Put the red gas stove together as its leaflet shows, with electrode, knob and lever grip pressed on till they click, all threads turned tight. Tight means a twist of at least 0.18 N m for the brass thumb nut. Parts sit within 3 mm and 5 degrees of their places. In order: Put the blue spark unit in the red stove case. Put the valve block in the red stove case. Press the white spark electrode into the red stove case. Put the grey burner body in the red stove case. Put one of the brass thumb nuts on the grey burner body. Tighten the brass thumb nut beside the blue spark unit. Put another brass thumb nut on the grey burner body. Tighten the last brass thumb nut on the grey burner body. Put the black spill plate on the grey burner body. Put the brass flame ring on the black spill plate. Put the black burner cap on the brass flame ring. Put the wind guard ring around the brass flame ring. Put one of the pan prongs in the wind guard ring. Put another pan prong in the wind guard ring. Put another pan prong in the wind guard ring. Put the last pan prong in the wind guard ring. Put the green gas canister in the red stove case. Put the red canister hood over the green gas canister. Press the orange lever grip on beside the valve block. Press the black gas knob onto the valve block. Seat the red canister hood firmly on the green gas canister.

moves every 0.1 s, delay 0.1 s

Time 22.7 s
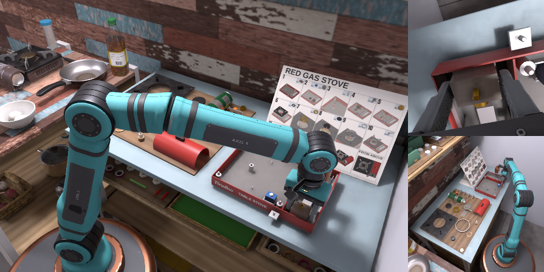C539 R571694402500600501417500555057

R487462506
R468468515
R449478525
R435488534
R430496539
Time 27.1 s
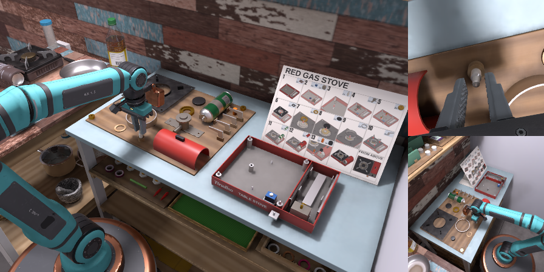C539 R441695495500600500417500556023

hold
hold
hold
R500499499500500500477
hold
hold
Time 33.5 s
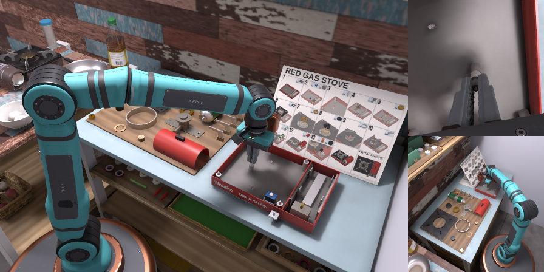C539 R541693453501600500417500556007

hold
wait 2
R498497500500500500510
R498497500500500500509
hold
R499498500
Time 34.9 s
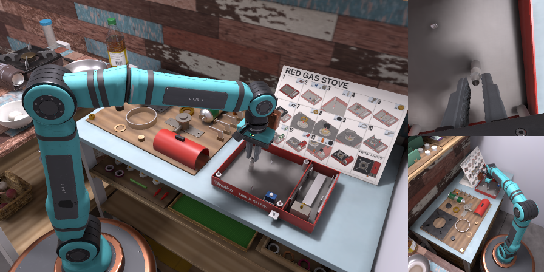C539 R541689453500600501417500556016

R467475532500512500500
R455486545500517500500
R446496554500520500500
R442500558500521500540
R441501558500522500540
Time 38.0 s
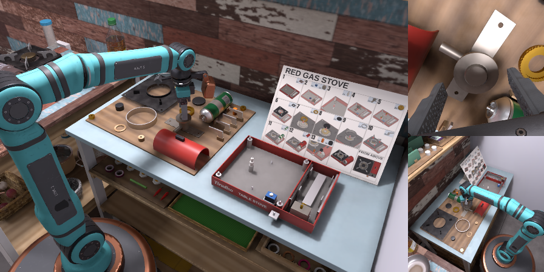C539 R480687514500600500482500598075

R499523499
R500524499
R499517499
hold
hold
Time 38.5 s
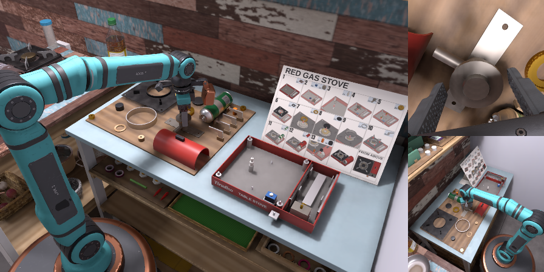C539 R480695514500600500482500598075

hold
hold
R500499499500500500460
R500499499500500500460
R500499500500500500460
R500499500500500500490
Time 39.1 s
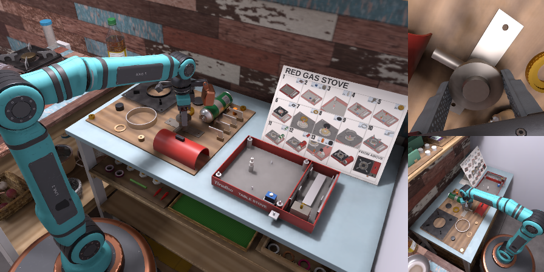C539 R480695514500600500482500598060

R500499500500500500490
R499499499500500500490
R499494499
R499484499
R503468496500497500500
R510451490500493500500
R521445478500486500500
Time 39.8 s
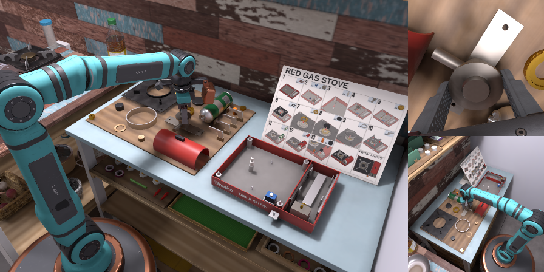C539 R480692513500600500481500598060

R535451464500477500500
R547464452500469500500
R554477445500464500500
R558486442500462499500
R559490441500462499500
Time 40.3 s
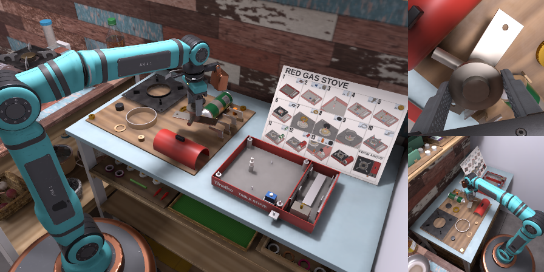C539 R492676502499600500456500590060

R559492440500461499500
R559492440500461500500
R559492440499461500500
R560493440499461499500
R560495440499461499500
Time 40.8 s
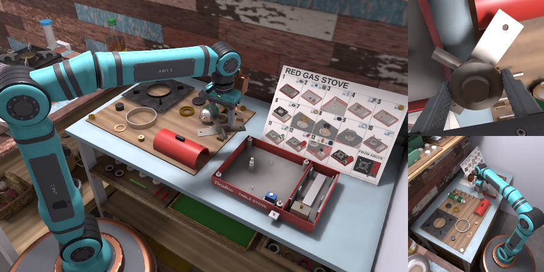C539 R516672480499600501416499555060

R559498440500461499500
R554503444500464500500
R546511453499469500500
R536517463499475499500
R526522473499482499500
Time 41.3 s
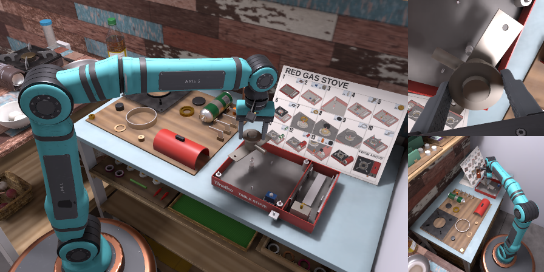C539 R541672455499600501400499502060

R518526481500487499500
R512529487500491500500
R507530492500494500500
R504529495
R502522497
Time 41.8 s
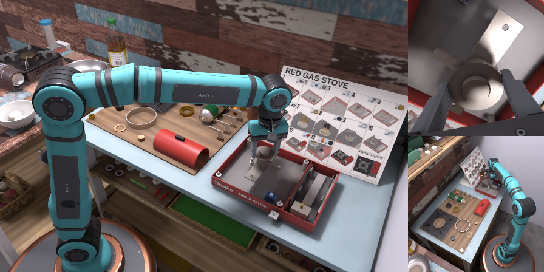C539 R549683447500600501402500482060

R500513498
hold
hold
hold
hold
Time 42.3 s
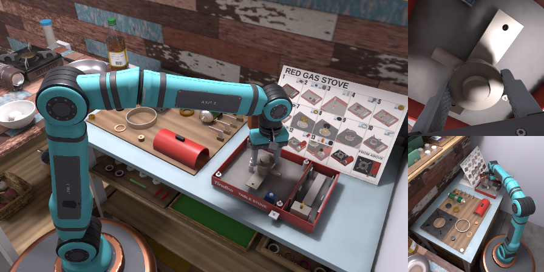C539 R550689446500600501402500481060

hold
hold
R498497501
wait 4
R499504500
R499510500500499500500
R498514500
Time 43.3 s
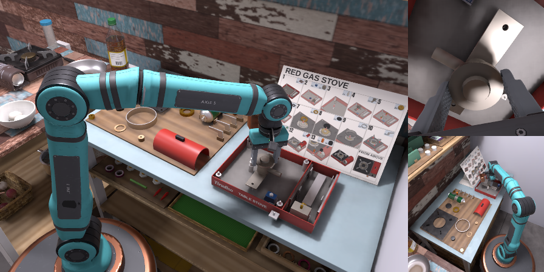C539 R550689446500600501402500481060

R498514500
R499509500
R499504500
hold
hold
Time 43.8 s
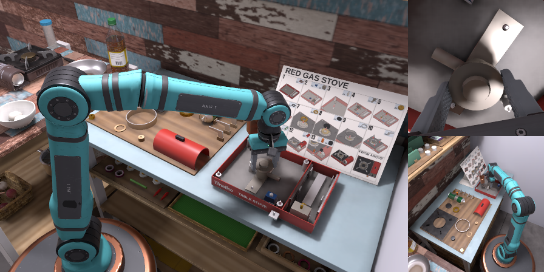C539 R550694446500600500402500480060

hold
R498499500500500500510
R499499500500500500508
hold
R499499500
hold
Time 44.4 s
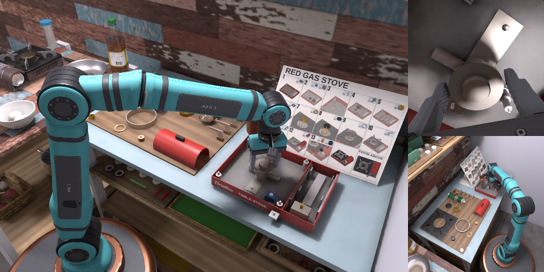C539 R550694446499600500402500480068

hold
R498493500
R498483500
R497467501
R493451503
R481443509
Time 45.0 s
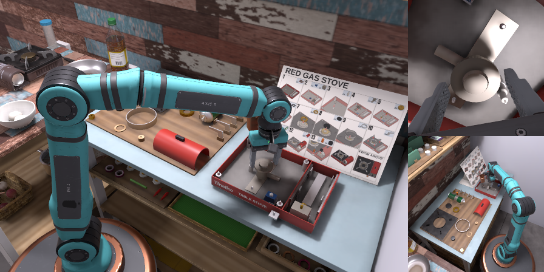C539 R550689447499600500402500480068

R462445519
R444460528
R431479535
R424496537500500500469
R421505539
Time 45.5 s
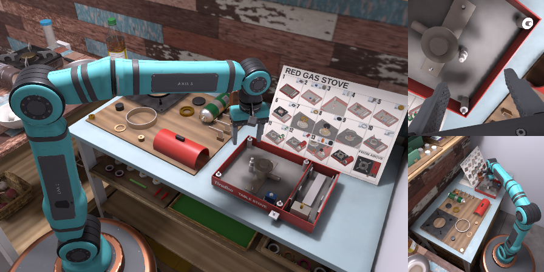C539 R532672456500600500402500481068

R420509539
R419511540
R419512540
R419512540
R420512540
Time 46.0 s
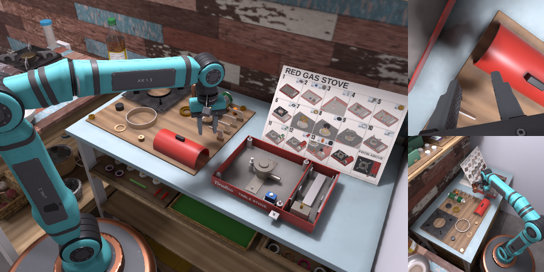C539 R504676470500600500402500481037

R420512540
R420512540
R420511540
R420511539
R420512539
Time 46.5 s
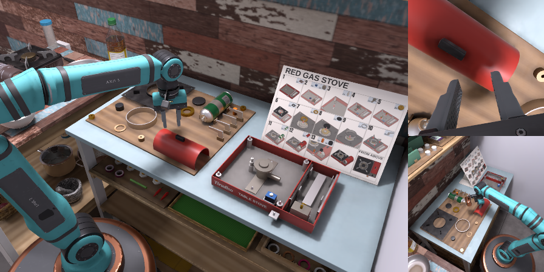C539 R469681487500600500402500480037

R420512539
R421512539
R422511538
R423511538
R423511538
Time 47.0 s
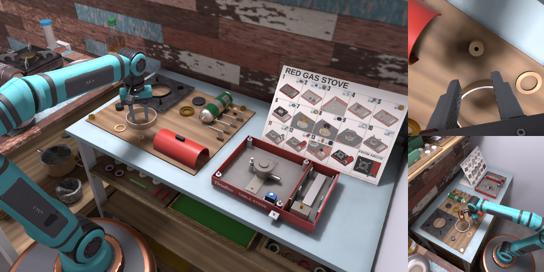C539 R438686502501600500402501480037

R423511538
R423511539
R422512539
R421512539
R423512538
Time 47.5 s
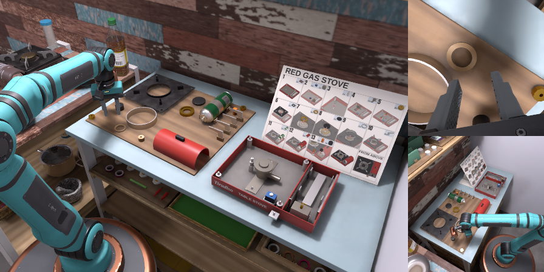C539 R408691517501600500402501480037

R430512534500501501500
R446514526
R464515518
R480511510
hold
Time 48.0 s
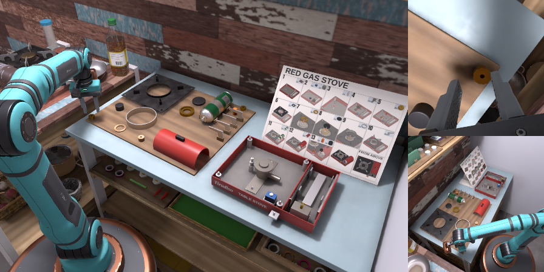C539 R385696529501600499402501481037

R496502501
hold
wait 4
R501499499
R501500498
hold
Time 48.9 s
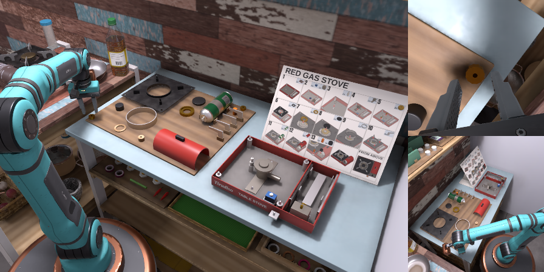C539 R383697529500600500402500481037

hold
R500499499
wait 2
R500505499
R500512499
R500518498
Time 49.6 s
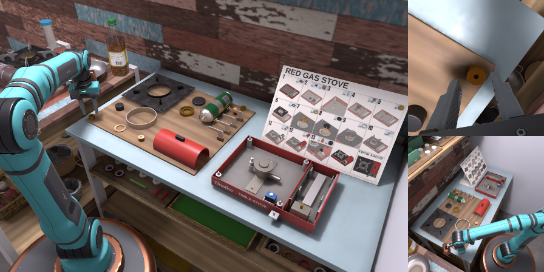C539 R384698529500600500402500481037

R499518499
R499513499
hold
R500502499
hold
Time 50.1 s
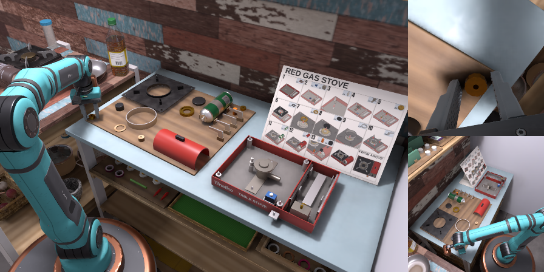C539 R384704529500600500402500481037

hold
R500499499501500500462
hold
hold
hold
hold
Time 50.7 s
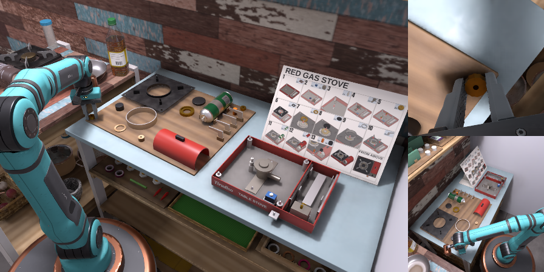C539 R384704529500600500402500481024

hold
R500497499
R500488499
R502477497500499500500
R513464490500498500500
R528458481500496500500
R546463470500494500500
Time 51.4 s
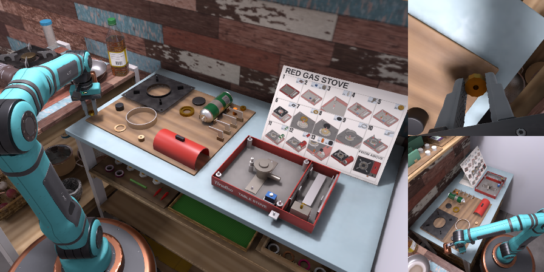C539 R386697528500600500402500480024

R559474462500492499500
R566484456499491499500
R569489454499490499500
R570491454499490499500
R570491455500490499500
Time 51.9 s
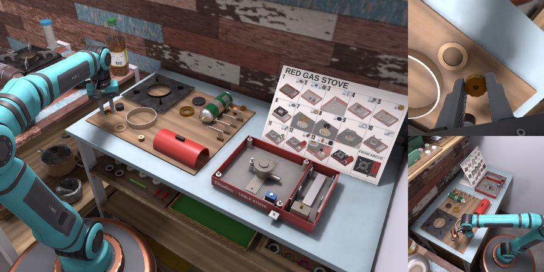C539 R407689515499600500404499470024

R569491455500490499500
R568492455500490498500
R568492455499490498500
R568492455499491498500
R568492455499491499500
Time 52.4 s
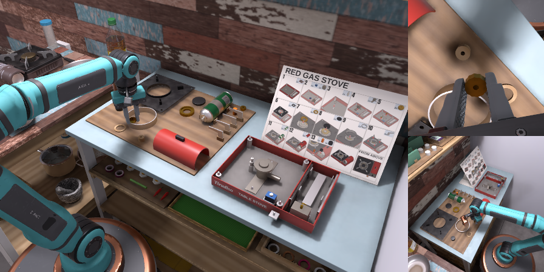C539 R437685496499600501410500456024

R569492455499491499500
R569491455499490499500
R571491454499490499500
R571492454499490499500
R572491453499490499500
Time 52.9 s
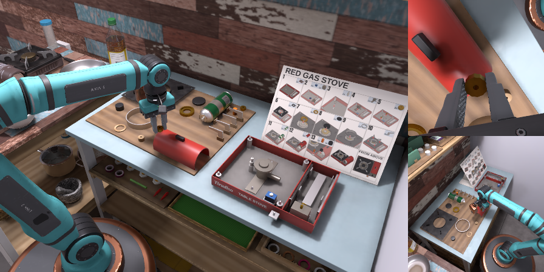C539 R465682479499600501416500445024

R572492453499490499500
R573491453499490499500
R573492453499490499500
R573491452498490499500
R572491452499490499500
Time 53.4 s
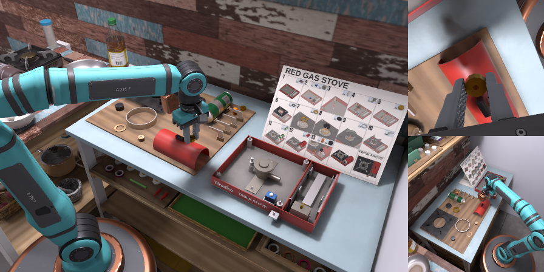C539 R493678461499600501425500434024

R572491453499490499500
R572493453499490499500
R572496454499490499500
R566503457499491499500
R557511463499492499500
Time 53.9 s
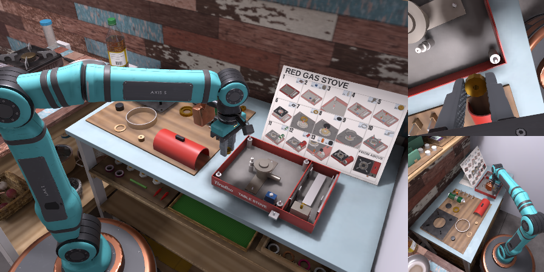C539 R522675443500600501435500424024

R545518471499494499500
R533523479499495499500
R523527485
R515529490
R509530493500498500500
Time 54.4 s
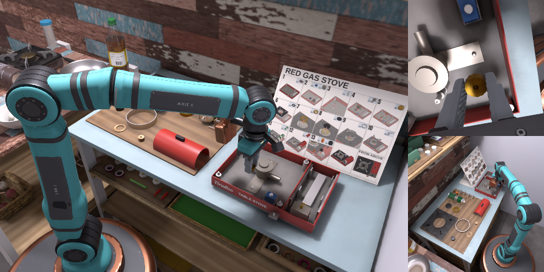C539 R538684433500600500440500420024

R505529496
R502522498
hold
R499505500
hold
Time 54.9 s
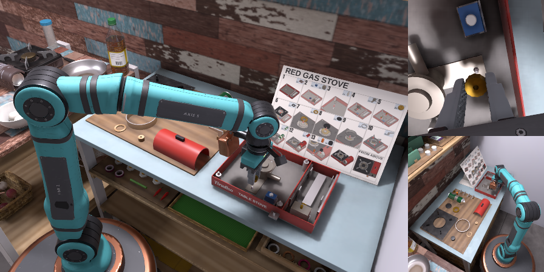C539 R540693432500600500442500419024

hold
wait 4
R498498501
hold
hold
hold
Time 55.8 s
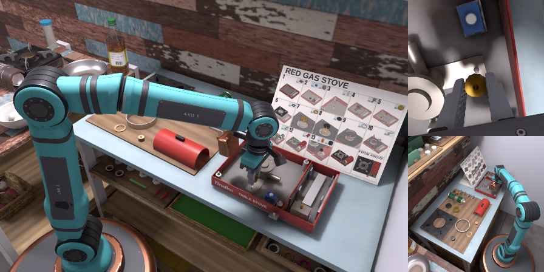C539 R540693432500600500442500419024

R499499500
R499505500
R498511500
R498516499
R498517499
R498515499
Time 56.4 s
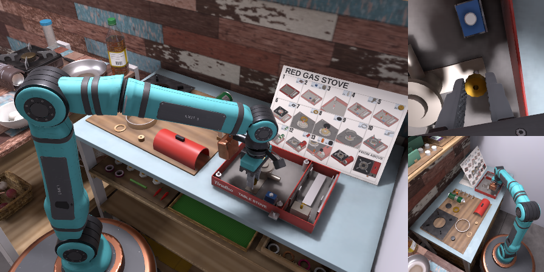C539 R540697432500600500442500419024

R499512500
hold
hold
hold
hold
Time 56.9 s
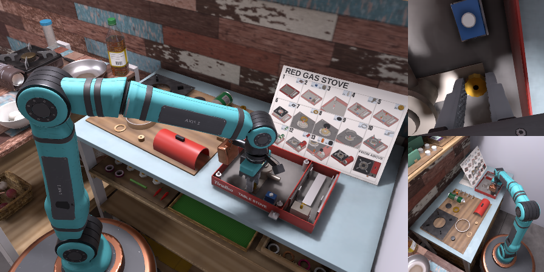C539 R540701432500600500442500419024

R499499500500523500505
R499499500500545500500
R499499500500563500500
R499499500500570500500
R499499500500572500500
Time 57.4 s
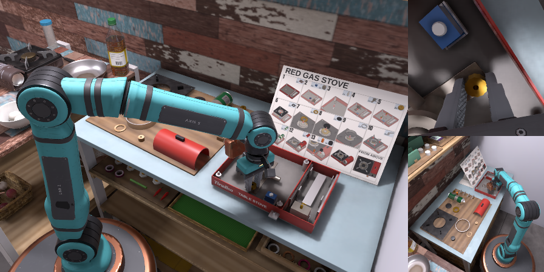C539 R540701432500600500411500454025

R499499500500573500500
R499499500500573500500
R499499500500573500500
R499499500500573500500
R499499500500573500500
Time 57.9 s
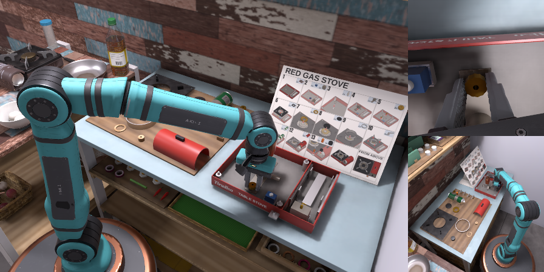C539 R540701432500600500414500550025

R499499500500573500500
R499499500500573500500
R499499500500573500500
R499500500500573500500
R498500500500573500500
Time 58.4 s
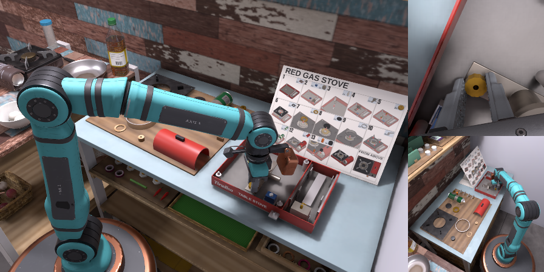C539 R540702432500600500497500600025

R498500500499573500500
R498500500499573500500
R498500500500573500500
R498500500500573500500
R498500500500573500500
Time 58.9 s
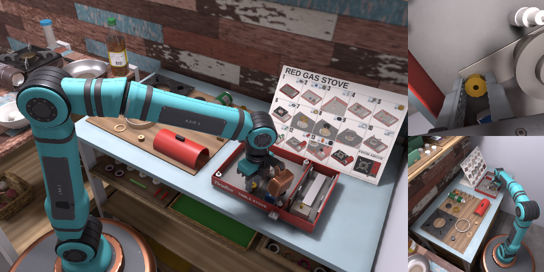C539 R540702432500600500583500556025

R499500500500573500500
R499500500500573500500
R499500500500573501500
R499500500500572501500
R499500500500555500500
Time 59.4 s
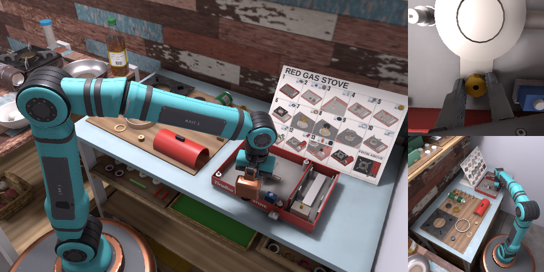C539 R540702432500600500591500460025

R499500500500532500510
R499500500500496500508
R499499500500465500500
R498498500500443500500
R498498500500432500500
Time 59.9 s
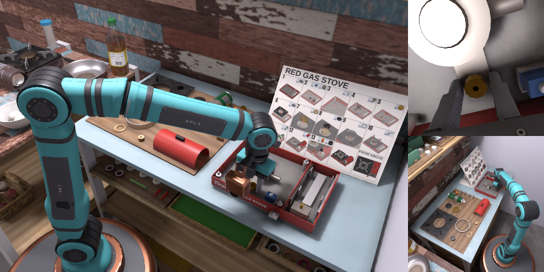C539 R540702432500600500584500446033

R498498500500428500500
R499498500500427500500
R499498500500427500500
R499499500500427499500
R499499500500427499500
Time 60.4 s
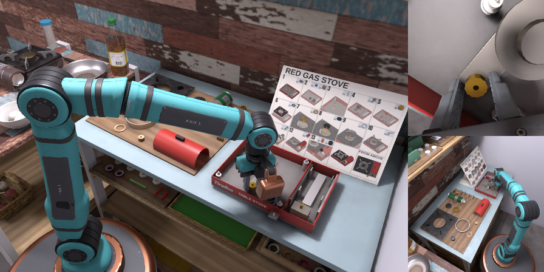C539 R540702431499600500591501541033

R498499500500427499500
R499498500500427500500
R499498500500427500500
R499498500500427500500
R499498500500427500500
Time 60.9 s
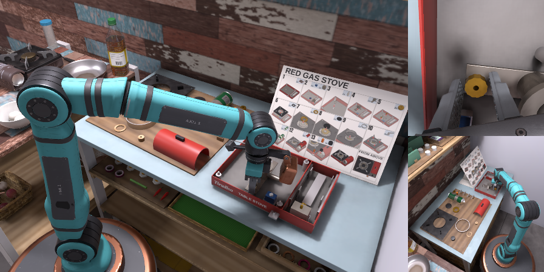C539 R540702432500600500514500599033

R498498500501427500500
R499499500501427500500
R499499500501427500500
R499499500500427500500
R499498500500427500500
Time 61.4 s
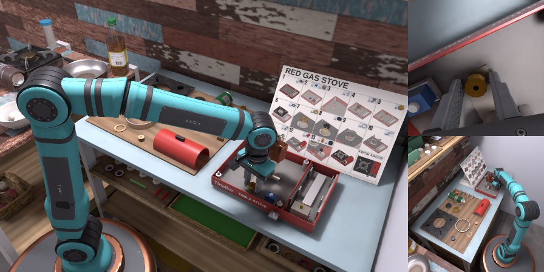C539 R540702432500600500423500564033

R498498500500427500500
R499498500500427500500
R499499500500427500500
R499499500500427500500
R499499500500427500500
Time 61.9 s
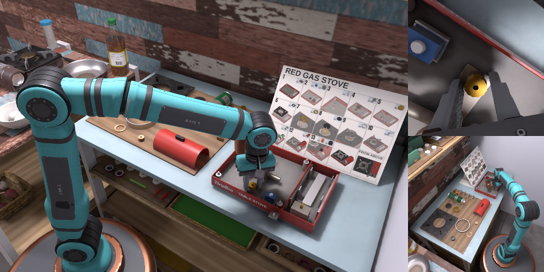C539 R540702432500600500402500479033

R499498500500441500500
R499498500500463500500
hold
R499499500500494500500
hold
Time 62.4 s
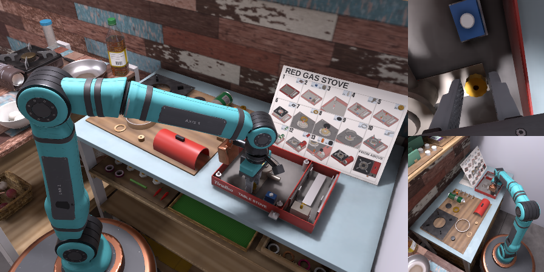C539 R540702432500600500441500419033

hold
R498498500500504500488
R498498500500522500500
R499498500500544500500
R499498500500561500500
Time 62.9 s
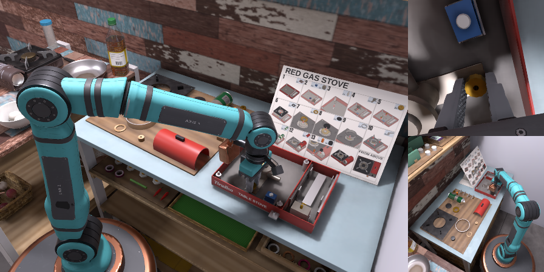C539 R540702432500600500432500426024

R499498500500569500500
R499498500500572500495
R499499500500573500500
R499499500500573500500
R499499500500573500500
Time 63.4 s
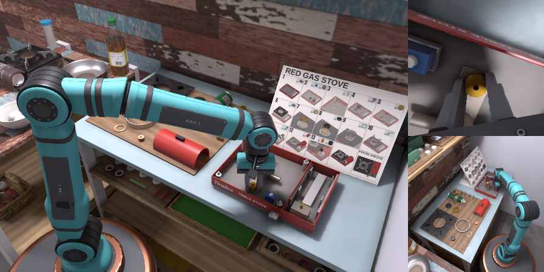C539 R540702432500600500401500512024

R499499500500573499500
R499499500500573499500
R499499500500573499500
R499499500500573500500
R499499500500573500500
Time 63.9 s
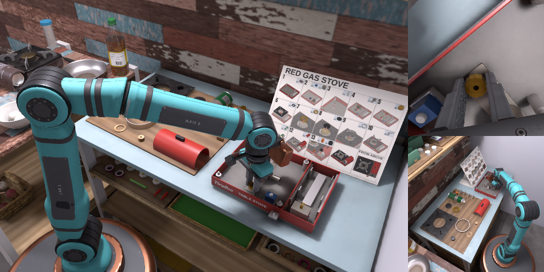C539 R540702432500600500457500590024

R499499500500573500500
R499499500500573500500
R499499500500573500500
R499499500500573500500
R499499500499574500500
